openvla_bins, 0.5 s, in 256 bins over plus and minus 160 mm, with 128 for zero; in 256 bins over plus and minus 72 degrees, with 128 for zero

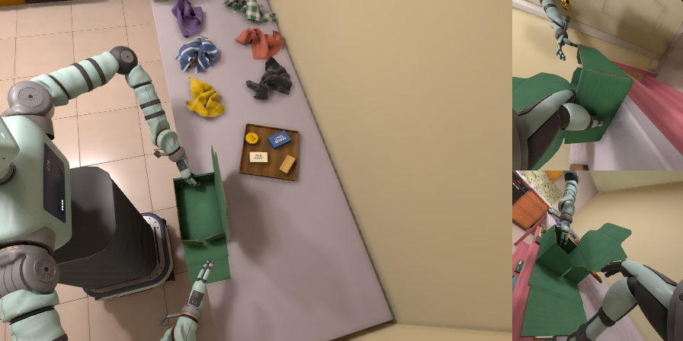R -171 356 1030, 11 -11 99, 34 -93 -15, 81, tips 13 -21 98, 18 100 98, 4 100 99. L -240 28 1232, 39 32 86, -33 -83 46, 3, tips 10 -46 102, 18 -61 104, 3 -63 105. Base. Camera 1180, 10 -41 -91

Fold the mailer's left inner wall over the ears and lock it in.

126 127 128 128 128 128 255 128 128 128 128 128 128 128 128 128 128 128 128 128 128 128 0 128 128 128 128 128 128 128 128 128 128 128 128
